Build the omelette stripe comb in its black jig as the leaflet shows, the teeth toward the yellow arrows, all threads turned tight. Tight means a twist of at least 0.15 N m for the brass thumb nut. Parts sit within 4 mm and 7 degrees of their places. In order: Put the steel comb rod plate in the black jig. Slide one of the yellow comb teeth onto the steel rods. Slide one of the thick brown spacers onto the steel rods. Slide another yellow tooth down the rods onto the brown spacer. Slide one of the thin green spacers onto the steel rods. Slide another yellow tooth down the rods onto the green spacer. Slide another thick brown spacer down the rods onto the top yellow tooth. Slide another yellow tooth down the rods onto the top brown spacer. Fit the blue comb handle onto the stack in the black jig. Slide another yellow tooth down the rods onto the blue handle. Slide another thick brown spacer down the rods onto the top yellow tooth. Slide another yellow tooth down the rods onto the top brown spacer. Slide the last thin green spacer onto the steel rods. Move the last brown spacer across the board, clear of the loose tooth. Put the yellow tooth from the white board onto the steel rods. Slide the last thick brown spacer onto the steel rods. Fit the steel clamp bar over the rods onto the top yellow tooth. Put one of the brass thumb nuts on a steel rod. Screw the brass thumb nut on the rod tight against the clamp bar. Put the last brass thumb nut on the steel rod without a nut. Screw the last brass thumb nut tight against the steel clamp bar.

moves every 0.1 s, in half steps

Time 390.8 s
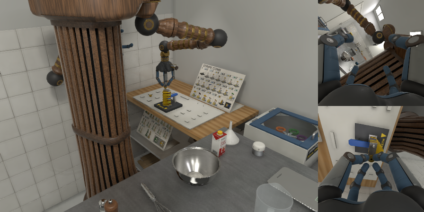C526 R509665683501600500401501486020t500480679i520500678m500519679r479500679e586571619 L435583667566469431503410543138t500579679i578500679m500421679r422500679e318637645

R500498497499404502500r505500500
R500498497500404500500t500501499i498500499m500497499r503500499
R500498497500406500500t500506497i491500495m500490495r509500495
R500498497500406500500t500502500i497500499m500497499r503500499
R498498499500404500500t500506498i492500496m500493496r508500496e497442530
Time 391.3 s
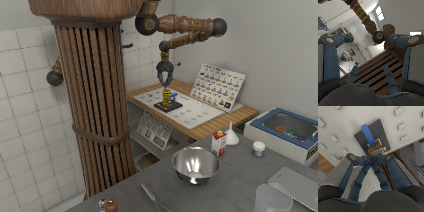C526 R509665683501600500451500413007t500486677i514499677m500512676r487500677e587556626 L435583667566470431503410543138t500579679i578500679m500421679r422500679e318637645

R498498499500404500500t500508495i488501493m500489493r512500493
R498498499500404500500t500497501i503501502m500504502r497500502
R500498497499404502500
R500498497499406502500
R501502498500412500500m500503502
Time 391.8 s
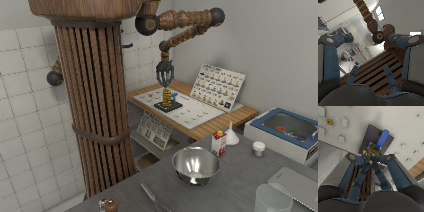C526 R509665683500600500532500405012t500483678i516500678m500515678r485500678e584542634 L434583667565469431503410543138t500579679i578500679m500421679r422500679e318637645

R500512497500446500500i501500501
R500520497500488500500
R500514497502540501500e506526489
R501510498502582501500r498501501
R501508498500600500500
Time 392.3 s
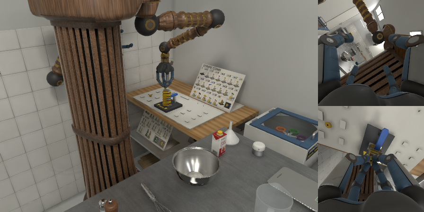C526 R509667683500600500516500401013t500483678i517500679m501516678r485500678e584544634 L434583667566470431503410543138t500579679i578500679m500421679r422500679e319637645

R501508498500604500500m498501501
R500508500501604498500r498500502
R500508500501606498500
R500508497501606498500m497502501r497500502
R501508498501606498500
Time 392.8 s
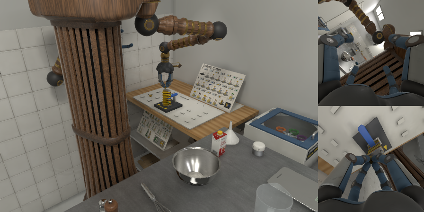C526 R509667683500600500434500425013t500483678i517500679m501516678r485500678e587561624 L434583667566470431503410543138t500579679i578500679m500421679r422500679e319637646

R501510498501606498500
R498508499501606498500m496502501r496500502e493566469
R498508499501606498500e491566470
R500508500500604500500e486568469
R501508498500604500500r495501503e483570469
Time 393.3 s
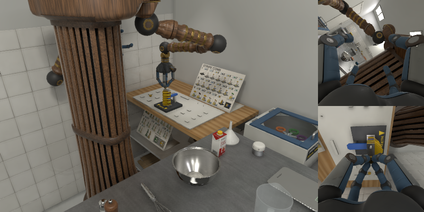C526 R509667683500600500403499524014t500483678i517500679m500516678r485500678e585578615 L434583667566470431503410543138t500579679i578500679m500421679r422500679e319637645

R501508498498606499500m497502502
R500508497498606499500t500501501
R500508497501608498500
R500508500501610498500r495501503
R501508498498612499500
